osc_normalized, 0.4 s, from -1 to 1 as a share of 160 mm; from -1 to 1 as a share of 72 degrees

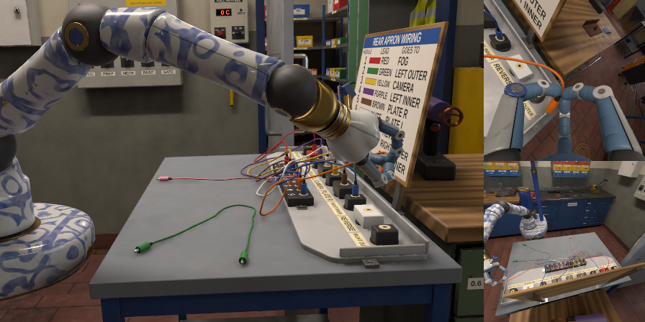R 800 -111 1017, 74 39 -54, 51 -86 8, 4, tips 0 -14 133, 2 2 133, -10 7 131. Base. Camera 519 -863 1203, 3 97 -22, 100 -4 -3

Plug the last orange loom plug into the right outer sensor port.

[0.226, 0.226, -0.263, 0.030, -0.011, -0.014, 1.00, 0.000, 0.000, 0.000, 0.000, 0.000, 0.000, 0.000, 0.000, 0.000, 0.000, 0.000, 0.000]
